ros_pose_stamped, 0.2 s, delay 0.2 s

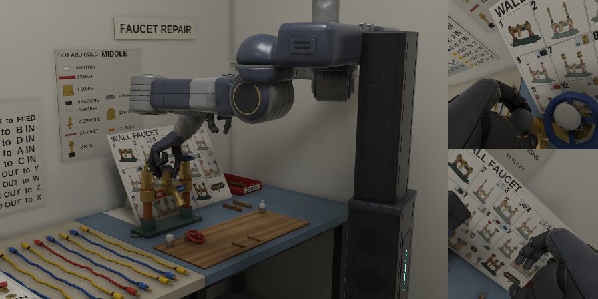R 490 -304 1093, 0 0 -100, 99 -13 0, 28, tips 15 25 124, 23 68 125, 6 68 125, -10 40 66, -21 39 59. L 542 -79 987, 0 1 -100, -95 -31 0, 28, tips 16 -25 125, 24 -68 125, 6 -68 125, -10 -42 56, -22 -42 51. Base. Camera -394 1159 1380, 50 -84 -20, -86 -51 0
right_pose: {position: {x: 0.4898, y: -0.3036, z: 1.0926}, orientation: {x: -0.753, y: -0.658, z: -0.002, w: 0.001}}
right_gripper: {position: 0.0281}
right_thumb: {thumb_x: 0.0150, thumb_y: 0.0250, thumb_z: 0.1243}
right_index: {index_x: 0.0234, index_y: 0.0681, index_z: 0.1250}
right_middle: {middle_x: 0.0059, middle_y: 0.0681, middle_z: 0.1254}
right_ring: {ring_x: -0.0101, ring_y: 0.0404, ring_z: 0.0661}
right_little: {little_x: -0.0212, little_y: 0.0395, little_z: 0.0591}
left_pose: {position: {x: 0.5423, y: -0.0794, z: 0.9872}, orientation: {x: -0.810, y: 0.587, z: 0.001, w: 0.003}}
left_gripper: {position: 0.0280}
left_thumb: {thumb_x: 0.0155, thumb_y: -0.0249, thumb_z: 0.1245}
left_index: {index_x: 0.0237, index_y: -0.0677, index_z: 0.1254}
left_middle: {middle_x: 0.0060, middle_y: -0.0680, middle_z: 0.1249}
left_ring: {ring_x: -0.0101, ring_y: -0.0415, ring_z: 0.0560}
left_little: {little_x: -0.0218, little_y: -0.0419, little_z: 0.0506}
base: {forward: 0.0000, left: 0.0000, turn_left: 0.000}

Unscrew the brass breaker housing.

right_pose: {position: {x: 0.4902, y: -0.3042, z: 1.0920}, orientation: {x: -0.753, y: -0.658, z: -0.001, w: 0.001}}
right_thumb: {thumb_x: 0.0152, thumb_y: 0.0251, thumb_z: 0.1243}
right_index: {index_x: 0.0234, index_y: 0.0682, index_z: 0.1250}
right_ring: {ring_x: -0.0101, ring_y: 0.0404, ring_z: 0.0655}
right_little: {little_x: -0.0217, little_y: 0.0395, little_z: 0.0584}
left_pose: {position: {x: 0.5420, y: -0.0801, z: 0.9862}, orientation: {x: -0.536, y: 0.844, z: 0.000, w: -0.001}}
left_gripper: {position: 0.0320}
left_thumb: {thumb_x: 0.0155, thumb_y: -0.0228, thumb_z: 0.1246}
left_index: {index_x: 0.0237, index_y: -0.0706, index_z: 0.1253}
left_middle: {middle_x: 0.0060, middle_y: -0.0696, middle_z: 0.1249}
left_ring: {ring_x: -0.0101, ring_y: -0.0405, ring_z: 0.0600}
left_little: {little_x: -0.0218, little_y: -0.0409, little_z: 0.0531}
base: {forward: 0.0001, left: 0.0000, turn_left: 0.000}
